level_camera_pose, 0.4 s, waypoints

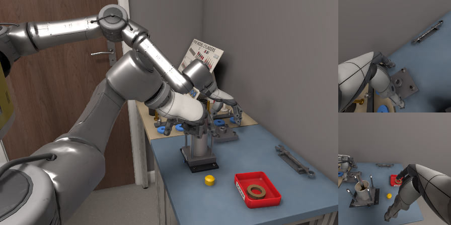R 49 317 572, 8 90 42, 98 0 -19, 73, tips 9 -10 133, 16 112 134, 7 47 84, -11 43 71. L 199 440 849, 0 100 0, -97 0 -24, 104, tips 9 10 133, 25 -107 136, 7 -113 135, -12 -113 131. Base. Camera 500, -1 42 91, 100 2 0
R512579393508590542598500481073t500500500i500500500m500500500r500500500 L550610462500600500403500476104t500500500i500500500m500500500r500500500 B500500500

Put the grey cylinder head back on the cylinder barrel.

Rm500501497r501500500 L550611462t500499500i500495498r500501500
